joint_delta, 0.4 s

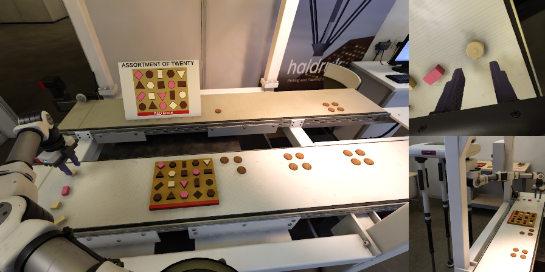R joints -69 87 89 49 93 89 123, 727 477 50, -1 -1 -100, 97 -22 0, 36. Torso joints 621. Base. Head -4 42. Camera 253 -6 619, 74 -5 -67, -7 -100 0

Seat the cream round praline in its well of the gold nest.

R551497503387503489569500 E500501
